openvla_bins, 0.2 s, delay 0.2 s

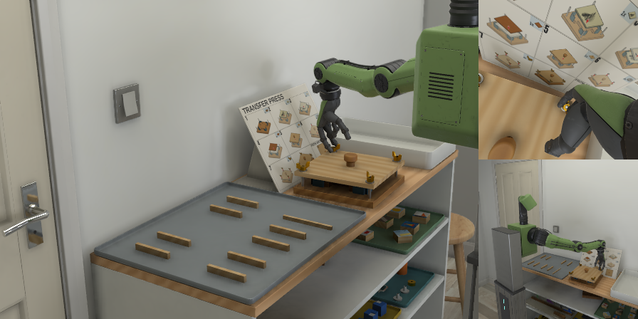R 310 -55 2221, 51 85 -16, -45 41 79, 45, tips 15 8 124, 21 95 125, 6 40 64, -13 93 122. Base. Camera 766, -2 -95 -31

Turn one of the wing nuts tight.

118 129 130 137 190 152 123 128 128 128 126 130 128 128 128 128 129 127 127 128 128 128
